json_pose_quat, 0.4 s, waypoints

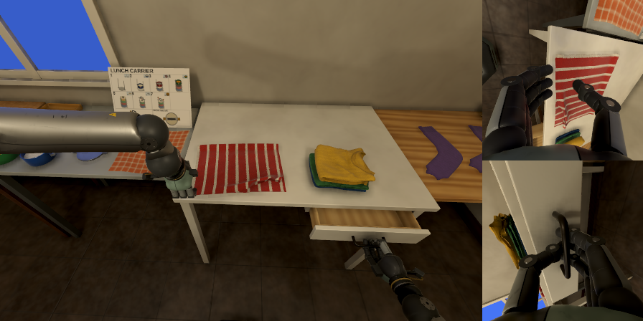R 453 -464 747, 93 0 -37, -37 1 -93, 0, tips 0 0 140, 23 -1 143, 0 10 147, -23 0 143. L 553 192 948, 41 3 -91, 91 5 41, 32, tips 0 26 145, 23 -24 146, 0 -24 146, -23 -24 147. Base. Head 2 47. Camera 135 1 1511, 68 2 -73, 3 -100 0
{"right": {"position": [0.453, -0.464, 0.747], "rotation": [0.400, -0.584, 0.586, -0.395], "gripper": 0.000, "thumb": [0.000, 0.000, 0.140], "index": [0.023, -0.001, 0.143], "middle": [0.000, 0.010, 0.147], "ring": [-0.023, 0.000, 0.143]}, "left": {"position": [0.553, 0.192, 0.948], "rotation": [0.144, 0.670, 0.712, 0.154], "gripper": 0.032, "thumb": [0.000, 0.026, 0.145], "index": [0.023, -0.024, 0.146], "middle": [0.000, -0.024, 0.146], "ring": [-0.023, -0.024, 0.147]}, "base": [0.000, 0.000, 0.000], "head": [0.030, 0.819]}

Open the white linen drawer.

{"right": {"position": [0.410, -0.466, 0.749], "rotation": [0.400, -0.584, 0.585, -0.396], "thumb": [0.000, 0.013, 0.132], "index": [0.023, -0.006, 0.140], "middle": [0.000, -0.006, 0.140], "ring": [-0.023, -0.005, 0.141]}, "left": {"middle": [0.000, -0.024, 0.147]}}
